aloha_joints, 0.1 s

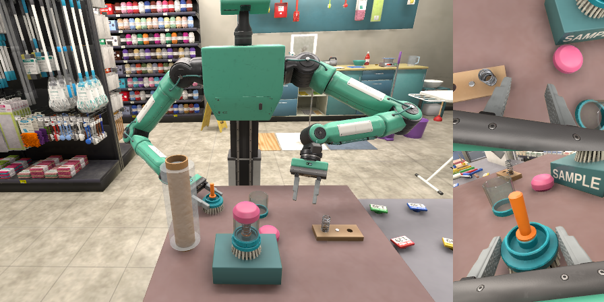R joints -8 45 -34 118 -88 23 -65, 410 -103 36, 42 86 -29, 89 -45 -1, 75. L joints 44 59 -72 132 -153 67 60, 496 203 107, 58 -18 -80, -29 -96 0, 49. Torso joints 875. Camera 1229 32 573, -92 -9 -38, -9 100 -3
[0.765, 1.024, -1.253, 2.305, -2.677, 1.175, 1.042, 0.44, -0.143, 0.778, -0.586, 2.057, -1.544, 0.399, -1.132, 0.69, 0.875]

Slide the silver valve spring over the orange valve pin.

[0.722, 1.103, -1.210, 2.273, -2.708, 1.121, 1.104, 0.44, -0.143, 0.776, -0.586, 2.056, -1.547, 0.397, -1.133, 0.64, 0.875]
